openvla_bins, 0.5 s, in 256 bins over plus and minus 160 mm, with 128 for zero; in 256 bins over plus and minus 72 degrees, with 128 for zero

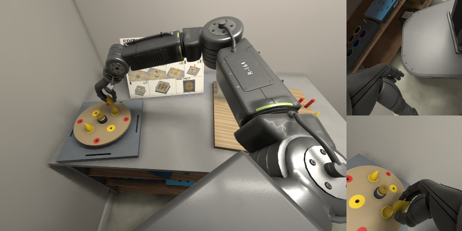R -259 -67 562, 2 62 79, -97 -17 16, 22, tips 13 22 105, 20 57 106, 5 56 105, -8 35 47, -18 35 43. L -250 711 641, -14 90 42, -27 38 -89, 81, tips 13 10 103, 18 -89 104, 3 -90 105, -11 -90 102, -24 -88 86. Base. Head -32 52. Camera 1375, 0 -62 -79

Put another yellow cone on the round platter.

71 145 148 128 121 118 22 129 129 128 128 128 128 128 128 128 127 129 127 128 128 128 128 128 128 128 128 128 255 128 128 128 128 128 128 128 128 128 128 128 128 128 128 128 128 128 128 128 128
